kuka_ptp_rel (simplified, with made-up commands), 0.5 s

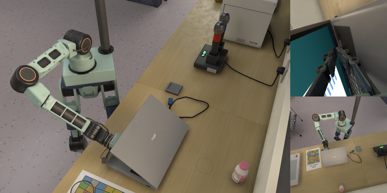R joints -140 -79 -127 109 120 27 67, 628 240 36, 59 76 -25, -17 -18 -97, 17. Torso joints 395. Camera 1216 119 1074, -68 13 -72, 19 98 0

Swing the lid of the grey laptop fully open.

PTP_REL {A1 -3.25, A2 5.53, A3 -0.30, A4 -0.65, A5 6.94, A6 -5.56, A7 0.16}
GRIP(69.9)
